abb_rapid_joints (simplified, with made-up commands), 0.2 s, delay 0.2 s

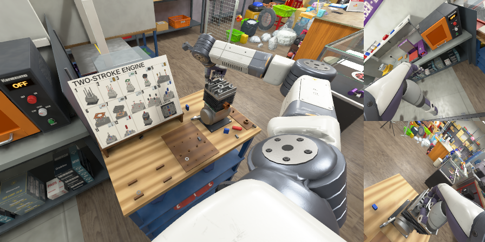R joints 58 79 -57 92 46 -96 96, 485 -616 252, 0 -2 -100, 6 -100 2, 5, tips 18 32 107, 18 59 108, 6 44 67, -10 42 60, -22 41 55. L joints -7 88 55 110 93 -100 19, 394 467 515, 0 0 -100, -100 0 0, 96, tips 15 12 123, 21 -106 124, 4 -106 125, -13 -107 122, -28 -104 102. Torso joints 775. Base. Head -44 47. Camera 107 -56 686, 49 -48 -73, -70 -72 0
T_ROB_R: MoveAbsJ [57.8,78.7,-57.3,92.4,46.0,-96.1,95.9], v10, fine, tool0;
T_ROB_R: g_MoveTo 4.8;
T_ROB_R: Set_thumb [17.7,31.9,107.1];
T_ROB_R: Set_index [18.5,59.0,108.0];
T_ROB_R: Set_middle [6.4,44.4,67.3];
T_ROB_R: Set_ring [-9.9,41.7,60.1];
T_ROB_R: Set_little [-21.6,40.7,54.6];
T_ROB_L: MoveAbsJ [-7.0,88.3,54.6,110.0,92.5,-100.4,18.9], v10, fine, tool0;
T_ROB_L: g_MoveTo 96.0;
T_ROB_L: Set_thumb [15.0,12.0,123.1];
T_ROB_L: Set_index [21.1,-105.6,124.2];
T_ROB_L: Set_middle [4.0,-106.2,125.3];
T_ROB_L: Set_ring [-12.6,-106.9,121.5];
T_ROB_L: Set_little [-28.2,-104.4,102.2];
Set_torso [774.5];
Set_base [0.0,0.0,0.0];
Set_head [-44.1,46.9];

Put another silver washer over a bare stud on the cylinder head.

T_ROB_R: MoveAbsJ [56.7,78.6,-57.7,92.2,45.8,-94.9,96.8], v40, fine, tool0;
T_ROB_R: g_MoveTo 1.4;
T_ROB_R: Set_thumb [17.6,33.5,105.3];
T_ROB_R: Set_index [18.6,55.3,105.8];
T_ROB_R: Set_middle [6.4,44.4,67.4];
T_ROB_R: Set_little [-21.3,40.7,54.7];
